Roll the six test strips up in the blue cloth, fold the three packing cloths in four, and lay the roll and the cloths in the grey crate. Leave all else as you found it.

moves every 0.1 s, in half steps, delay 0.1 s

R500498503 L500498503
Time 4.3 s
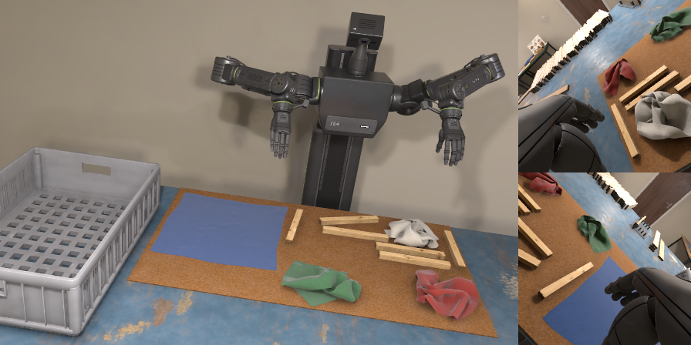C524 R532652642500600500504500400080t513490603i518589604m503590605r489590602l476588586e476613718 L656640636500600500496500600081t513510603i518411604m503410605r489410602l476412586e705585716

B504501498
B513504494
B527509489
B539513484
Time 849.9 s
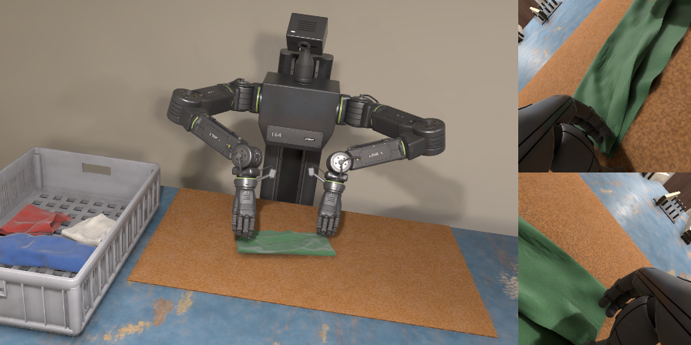C524 R510686572497599517513517402039t512511605i517569606m504558603r489560601l477565592e453624638 L566693597503599517520483597036t513485604i517436605m504436605r490436602l477434592e640624632

Rt500481498i496517497m501483467r502476463l505470469
Ri498509498m501494477r501489470l505482466
Ri499503499l501496475
Rm500500495
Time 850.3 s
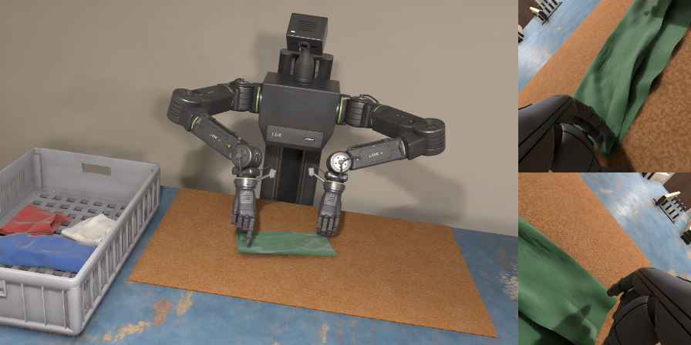C524 R510686572497599517513517402059t512490604i513589604m505537566r491533562l482532558e453624638 L566693597503599517520483597036t513485604i517436605m504436605r490436602l477434592e640624632

Rr500500498l500501496
Rt500509501i499496501r500501496l500500498
R503500502504500501500t500515501i500491501l500500499
R506500502509500501500t500515501i500488501
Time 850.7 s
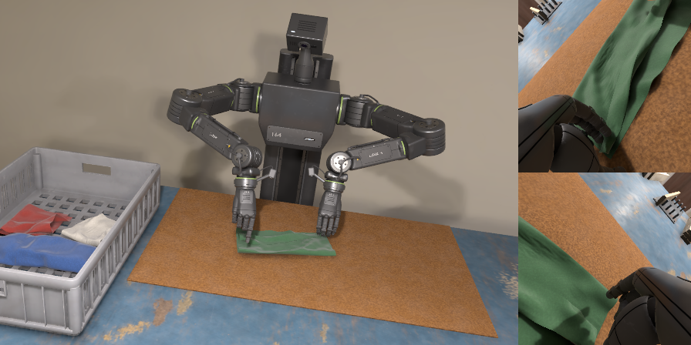C524 R510686572497599517513517402053t513495604i512583606m505537563r491534557l482533550e453624638 L566693597503599517520483597036t513485604i517436605m504436605r490436602l477434592e640624632

R510502500513500502500t500512500i500493499r500500499
R510502500513500502500t500512500
R510502500513500502500t500506500i500495499
R507502500513500502500t500504500i500490500
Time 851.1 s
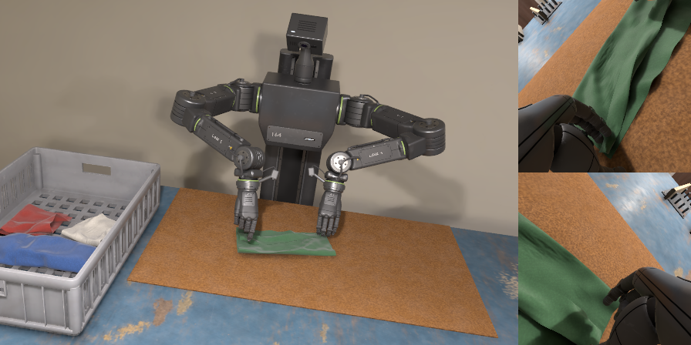C524 R512687572497597524513524404031t513511605i513573605m505537563r491534556l482533550e456624636 L566693597503599517520483597036t513485604i517436605m504436605r490436602l477434592e640624632

R509504501513500502500t500502500i500495500
R507506500512500501500t500503500i500496500
R506508502t500504499i500495499m500500499
R503508502504500501500t501516497i501483497m500500497r500500498l500500498
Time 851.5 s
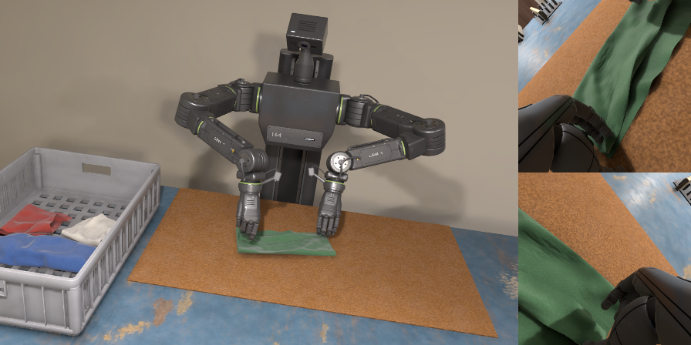C524 R513688572496595532512532406024t512514605i513566606m505537563r491534556l482533550e460625634 L566693597503599517520483597036t513485604i517436605m504436605r490436602l477434592e640624632

R502508501t500504500i500495500m501500500r500500499l501500500
R499508502502500501500t500496501i500504501m500500501r500500501
R499508502r500500501l500500501
R500510503
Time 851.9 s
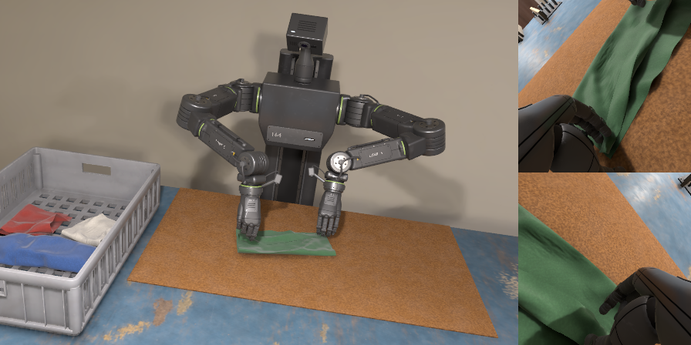C524 R514689572495594533512533407017t513518604i513561605m505537562r491534555l483533550e461626633 L566693597503599517520483597036t513485604i517436605m504436605r490436602l477434592e640624632

R500510503
R500508503
R499508502
R499506502
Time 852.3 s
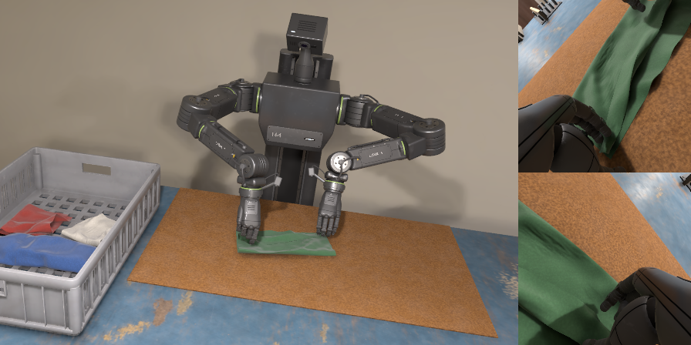C524 R514691572495594533512534407022t513515605i513564606m505537562r491534556l482533550e461627633 L566693597503599517520483597036t513485604i517436605m504436605r490436602l477434592e640624632

R500506503
hold
hold
hold
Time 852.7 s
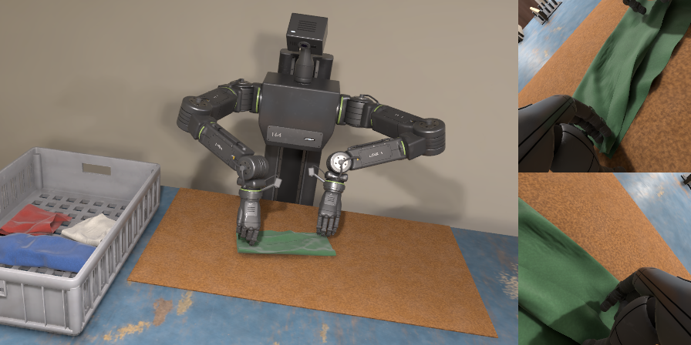C524 R514692572495594533512533407022t513515605i513564606m505537562r491534556l482533550e461628633 L566693597503599517520483597036t513485604i517436605m504436605r490436602l477434592e640624632

R500500500t500504500i500497500
Rt500506500i500494500
R499502502t500506500
R498500506t500503499i500497499
R497500510t500507498i500493498m500500498r500500498l500500499
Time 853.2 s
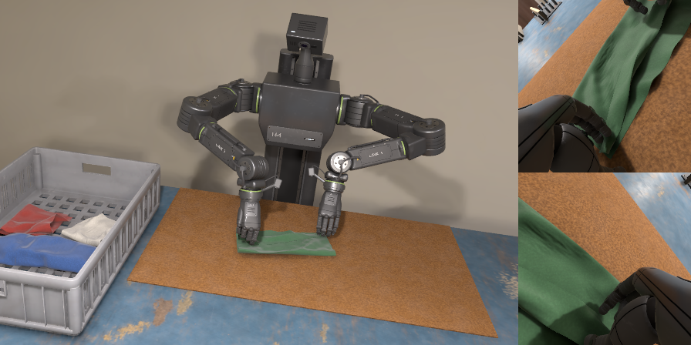C524 R514693572495594533512533407014t513521605i513558606m505537562r491534556l482533550e461628633 L566693597503599517520483597036t513485604i517436605m504436605r490436602l477434592e640624632

R499500512t500502500i500497500m501500500r500500499l501500500
R499500512t500504499i500495499m500500499r500500499l501500499
R499500512t500503500m500500497r500500498l501500498
R497500510t500498501i500502501m500500501r500500501l500500501
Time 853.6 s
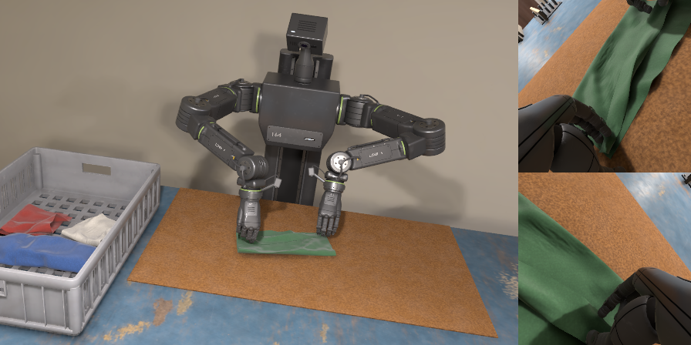C524 R514693573495594533512533407007t513525604i513553604m505537561r492534554l482533549e460628633 L566693597503599517520483597036t513485604i517436605m504436605r490436602l477434592e640624632

R497500510m500500502
R498500513m500500502l500500501
R498500513m500500501
hold
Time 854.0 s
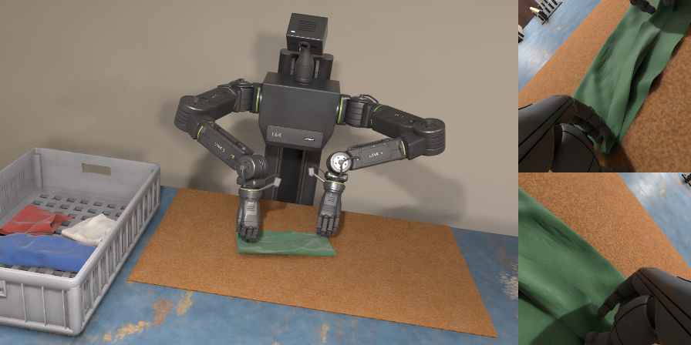C524 R513693575495594533512533407011t513523605i513556606m505537562r492534555l482533550e459628634 L566693597503599517520483597036t513485604i517436605m504436605r490436602l477434592e640624632

R498498506
hold
R500498503
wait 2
L499486502
L500474500
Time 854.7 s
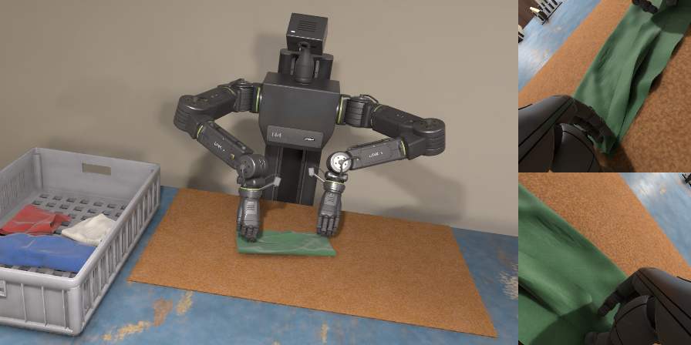C524 R513693576495594533512533407011t513522605i513556606m506536562r492534555l482533550e459627634 L566693597503599517520483597036t513485604i517436605m504436605r490436602l477434592e640624632

L496458495498502499500
L493452493497504500500
L493462493
L497478498
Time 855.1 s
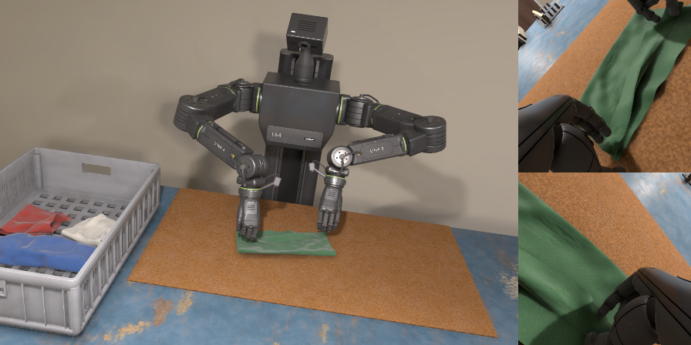C524 R513693576495594533512533407011t513522605i513556606m506536562r492534555l482533550e459627634 L566688596503599516520483596036t513485604i517436605m504436605r490436602l477434592e641622632

hold
hold
hold
L485494490496512502500t500495500i500505500m500506500r500506500l500506500
